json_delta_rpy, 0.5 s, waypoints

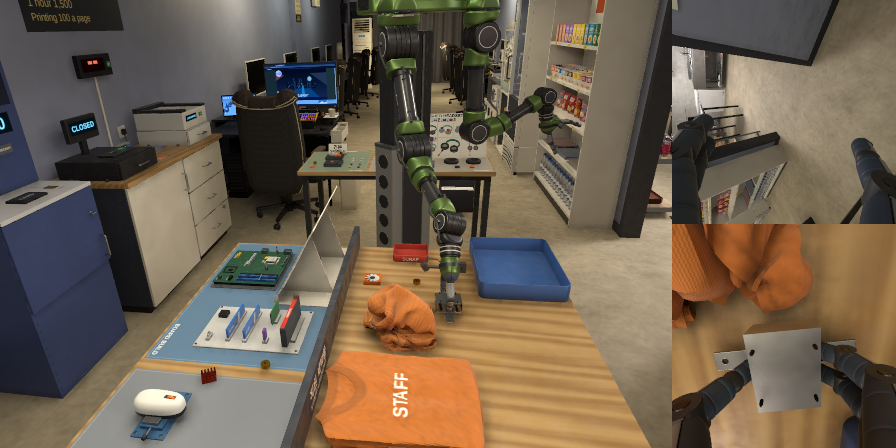R 572 -458 856, 0 0 -100, -73 68 0, 51, tips 0 -33 144, 12 35 146, -12 35 146. L 265 635 1123, 32 71 -62, -25 -56 -78, 126, tips 0 75 145, 12 -74 147, -12 -74 147. Base. Camera 1350 -1370 1624, -76 51 -39, 57 82 -5

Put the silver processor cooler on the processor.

{"right": {"position": {"x": -2.0, "y": 31.5, "z": 183.2}, "rotation": {"roll": -0.1, "pitch": 0.3, "yaw": -0.6}, "grip": 0.29, "thumb": {"thumb_x": 0.0, "thumb_y": 43.4, "thumb_z": -21.5}, "index": {"index_x": 0.0, "index_y": -40.0, "index_z": -14.0}, "middle": {"middle_x": 0.0, "middle_y": -40.0, "middle_z": -14.0}}, "left": {"position": {"x": -0.2, "y": 0.0, "z": 0.0}, "rotation": {"roll": 0.0, "pitch": -0.1, "yaw": 0.0}}}
